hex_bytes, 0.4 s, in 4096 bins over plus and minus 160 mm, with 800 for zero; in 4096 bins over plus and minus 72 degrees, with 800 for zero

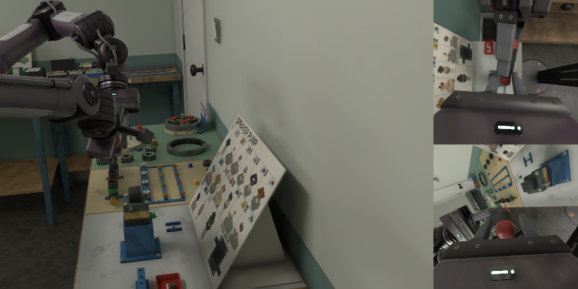R -236 359 1042, -7 58 81, -22 79 -58, 60. L -237 367 1074, 5 85 -52, -99 0 -11, 28. Base. Camera 646, -1 33 94, 100 3 0

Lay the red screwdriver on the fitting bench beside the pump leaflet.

80B82C39B80080080074E803803800800800800FFF800800800
